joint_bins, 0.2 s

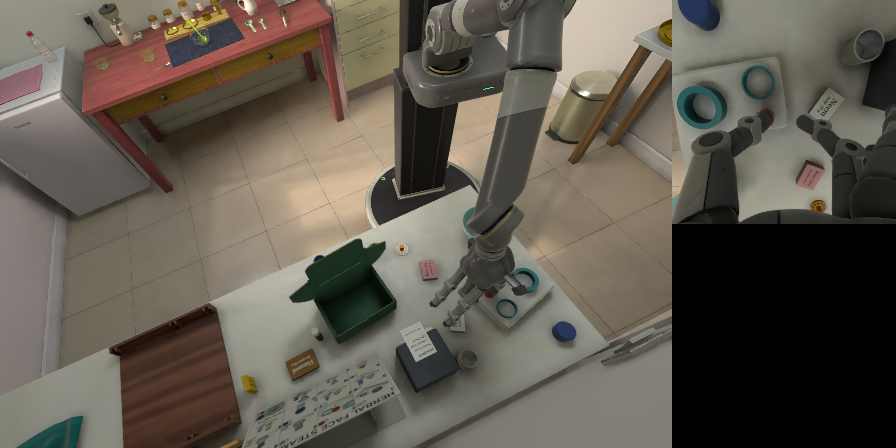R joints -4 51 -21 91 28 41 26, 707 -93 82, 20 6 -98, 26 -97 -1, 34, tips 0 -30 176, 30 125 157, 0 27 178, -30 123 158. Torso joints 773. Base. Camera 974 -385 951, -54 -4 -84, 15 98 -15

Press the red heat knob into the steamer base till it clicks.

129 130 129 127 129 126 128 57 128 128 128 128 128 128 128 128 128 128 128 128 128 128 128 128
